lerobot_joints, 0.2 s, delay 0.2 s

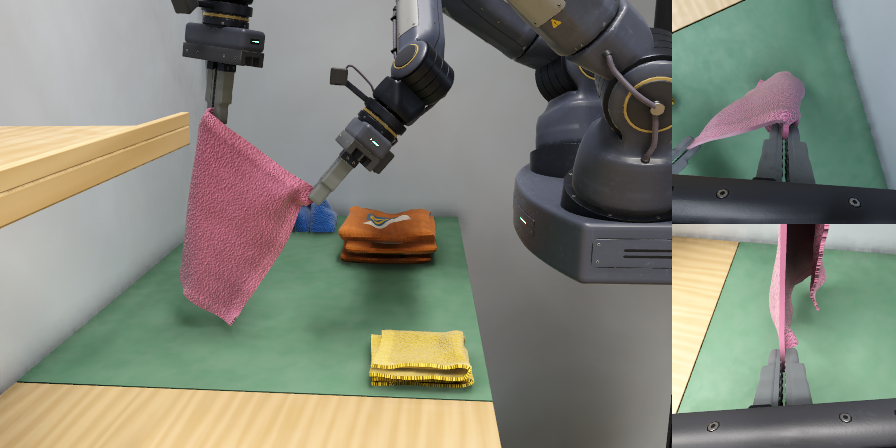R joints -19 61 36 105 70 -58 -72, 477 129 982, 65 16 -74, 24 -97 0, 3. L joints -5 47 21 61 -41 76 90, 619 126 1096, 15 4 -99, 87 -48 11, 3. Torso joints 584. Base. Camera 336 1107 1192, 11 -96 -25, -99 -11 -2
{"right_j1.pos": -19.2, "right_j2.pos": 61.0, "right_j3.pos": 35.7, "right_j4.pos": 104.6, "right_j5.pos": 69.8, "right_j6.pos": -58.4, "right_j7.pos": -72.2, "right_grip.pos": 2, "left_j1.pos": -4.9, "left_j2.pos": 47.4, "left_j3.pos": 20.9, "left_j4.pos": 61.3, "left_j5.pos": -40.6, "left_j6.pos": 76.1, "left_j7.pos": 90.1, "left_grip.pos": 2, "t1.pos": 584.4, "forward.pos": 0.0, "left.pos": 0.0, "turn_left.pos": 0.0}

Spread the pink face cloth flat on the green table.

{"right_j1.pos": -18.2, "right_j2.pos": 56.8, "right_j3.pos": 38.6, "right_j4.pos": 106.7, "right_j5.pos": 77.6, "right_j6.pos": -57.2, "right_j7.pos": -78.7, "right_grip.pos": 0, "left_j1.pos": -3.9, "left_j2.pos": 46.9, "left_j3.pos": 21.1, "left_j4.pos": 63.5, "left_j5.pos": -40.2, "left_j6.pos": 72.8, "left_j7.pos": 101.5, "left_grip.pos": 1, "t1.pos": 583.9, "forward.pos": 0.0, "left.pos": 0.0, "turn_left.pos": 0.0}
